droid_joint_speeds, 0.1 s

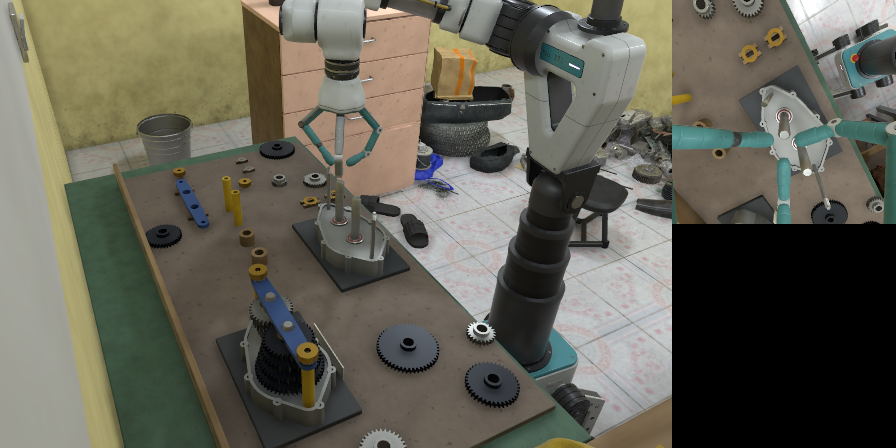R joints 109 32 -97 96 -77 90 117, 507 -49 1005, 0 0 -100, -58 81 0, 26, tips 0 -19 168, 17 10 167, -17 9 168. Torso joints 315. Base. Camera 870 830 1563, -31 -76 -57, -93 37 1

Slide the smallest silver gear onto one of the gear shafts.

[0.01, 0.00, 0.01, 0.01, 0.01, 0.01, 0.01, 0.85, 0.000, 0.000, 0.000, 0.000, 0.000, 0.000, 0.000, 0.000, 0.000, 0.000, 0.000, 0.000, 0.00]
